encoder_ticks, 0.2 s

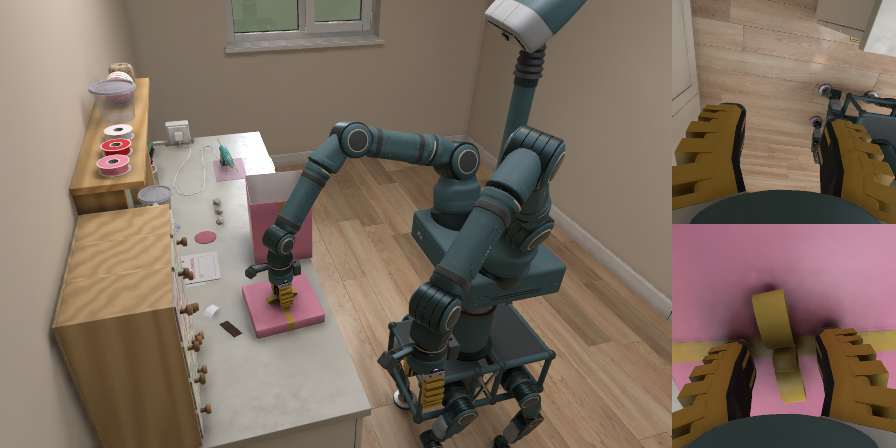R joints -9 68 -1 75 -27 44 20, 637 -50 47, 0 0 -100, 16 -99 0, 44. L joints 16 23 -23 95 -10 52 -31, 469 500 257, 0 0 -100, 0 -100 0, 52. Torso joints 104. Camera 815 1058 1038, -24 -80 -55, -96 28 2
1946,2823,2035,2899,1735,2546,2280,44,2228,2312,1792,3125,1939,2642,1700,52,104

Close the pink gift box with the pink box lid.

1945,2823,2035,2899,1735,2546,2280,10,2228,2312,1792,3125,1939,2642,1700,50,104
